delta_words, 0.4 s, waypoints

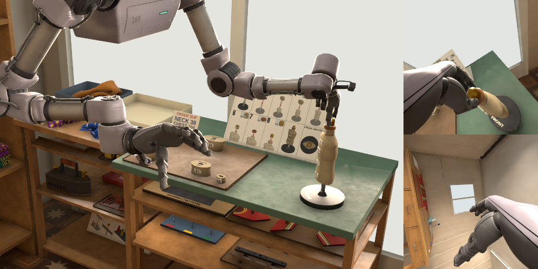R -28 495 1029, 41 32 -85, 75 -65 12, 96, tips 15 -12 123, 26 105 124, 5 106 125, -16 106 122, -40 102 103. L 425 608 1627, 0 100 0, -39 1 -92, 20, tips 15 -29 124, 22 -66 126, 5 -62 125, -11 -40 64, -27 -38 58. Base. Camera 896, 1 38 93, 100 -2 0

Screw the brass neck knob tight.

R right 0 tipaway 0t500500500i500500500r500500500 L right 1 cw 23 close 16t501490497i499511497m500504498r500500496l500500497 B500500500
